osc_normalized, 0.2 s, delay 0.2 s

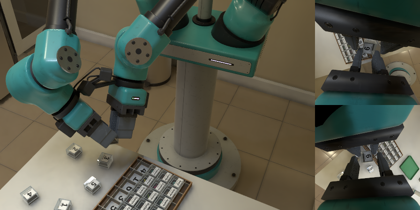R 717 -6 926, -23 57 -79, 58 73 36, 48. L 687 21 918, 51 2 -86, -57 -73 -36, 27. Camera 1159 309 1488, -68 -29 -67, -39 92 0

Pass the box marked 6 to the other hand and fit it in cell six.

[-0.015, -0.139, 0.125, 0.007, -0.017, -0.039, -0.02, 0.000, 0.000, 0.000, -0.102, -0.005, 0.173, 0.99]
